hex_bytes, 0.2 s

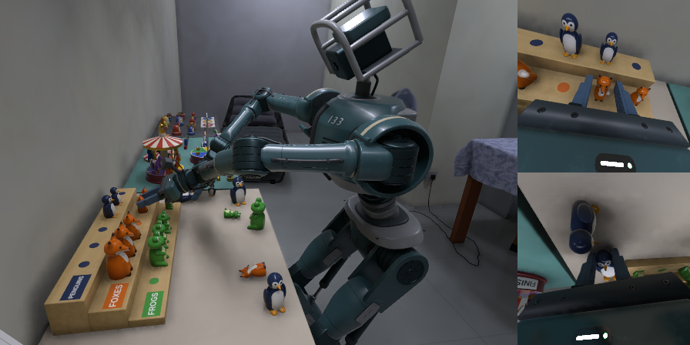R -230 541 1083, -47 85 -24, 46 0 -89, 29. L -346 468 891, -90 42 -14, -15 0 99, 39. Base. Camera 558, 1 38 93, 100 -3 0

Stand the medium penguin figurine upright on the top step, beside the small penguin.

800800800800800800D2C8398027E4800800800A43800800800
